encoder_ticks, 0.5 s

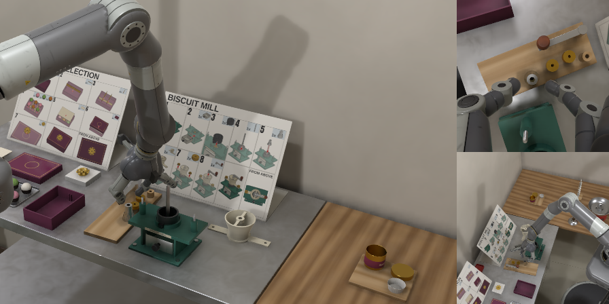R joints 13 68 21 91 5 25 -16, 631 137 101, 4 39 -92, 100 -9 1, 38, tips 0 -32 176, 30 122 159, 0 29 178, -30 124 157. Torso joints 990. Base. Camera -401 -1051 1084, 68 56 -47, 66 -75 6
2196,2823,2284,3088,2100,2333,1864,38,0,-32,176,30,122,159,0,29,178,-30,124,157,990,0,0,2048

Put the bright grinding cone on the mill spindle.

2182,2880,2280,3044,2100,2320,1863,30,0,-27,176,30,124,157,0,24,178,-30,124,157,990,0,0,2048
